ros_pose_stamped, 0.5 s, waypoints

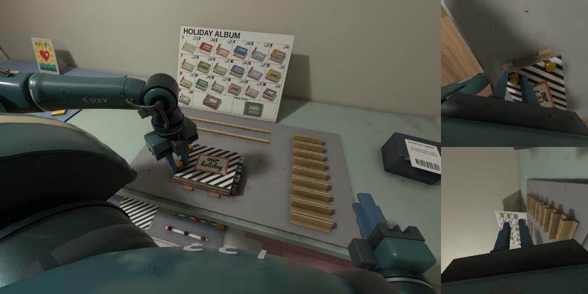R 390 -67 140, 90 41 -13, -7 -16 -98, 18. L 298 328 70, 0 0 -100, 97 -26 0, 27. Base. Head 36 46. Camera 95 47 472, 57 41 -72, 58 -81 0
right_pose: {position: {x: 0.3900, y: -0.0675, z: 0.1399}, orientation: {x: -0.655, y: 0.370, z: -0.387, w: 0.533}}
right_gripper: {position: 0.0184}
left_pose: {position: {x: 0.2981, y: 0.3283, z: 0.0700}, orientation: {x: 0.792, y: 0.610, z: 0.000, w: 0.001}}
left_gripper: {position: 0.0267}
base: {forward: 0.0000, left: 0.0000, turn_left: 0.000}
head: {pan: 0.620, tilt: 0.799}

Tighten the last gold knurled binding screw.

right_pose: {position: {x: 0.3902, y: -0.0675, z: 0.1398}, orientation: {x: -0.655, y: 0.370, z: -0.387, w: 0.533}}
left_pose: {position: {x: 0.2980, y: 0.3283, z: 0.0689}, orientation: {x: 0.665, y: 0.747, z: -0.002, w: 0.001}}
left_gripper: {position: 0.0000}
head: {pan: 0.619, tilt: 0.799}
